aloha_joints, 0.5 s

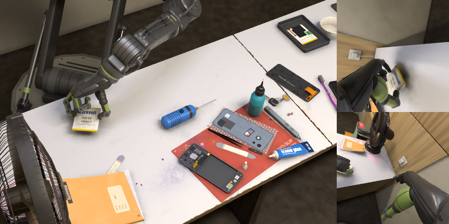R joints 108 14 -80 108 -106 100 -89, 425 28 303, 0 0 -100, 100 0 0, 96, tips 15 -12 123, 21 106 124, 4 106 125, -13 107 122, -28 104 102. L joints 24 48 -21 97 74 -63 -72, 522 284 28, 46 10 -88, -20 98 1, 37, tips 14 -11 112, 15 -82 111, 6 -45 63, -10 -42 56, -22 -42 51. Torso joints 352. Camera 1325 641 1065, -65 -11 -76, -24 97 6
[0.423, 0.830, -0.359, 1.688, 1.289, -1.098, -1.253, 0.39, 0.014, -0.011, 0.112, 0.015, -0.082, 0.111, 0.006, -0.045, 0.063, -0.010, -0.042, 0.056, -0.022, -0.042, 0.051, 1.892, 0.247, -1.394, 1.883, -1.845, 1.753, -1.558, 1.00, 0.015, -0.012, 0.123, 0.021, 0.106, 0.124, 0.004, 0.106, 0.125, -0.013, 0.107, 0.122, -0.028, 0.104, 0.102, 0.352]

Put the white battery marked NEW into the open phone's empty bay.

[0.430, 0.839, -0.353, 1.693, 1.293, -1.107, -1.240, 0.23, 0.016, -0.029, 0.108, 0.017, -0.065, 0.107, 0.006, -0.045, 0.063, -0.010, -0.043, 0.056, -0.021, -0.042, 0.051, 1.892, 0.247, -1.394, 1.883, -1.845, 1.753, -1.558, 1.00, 0.015, -0.012, 0.123, 0.021, 0.106, 0.124, 0.004, 0.106, 0.125, -0.013, 0.107, 0.122, -0.028, 0.104, 0.102, 0.352]
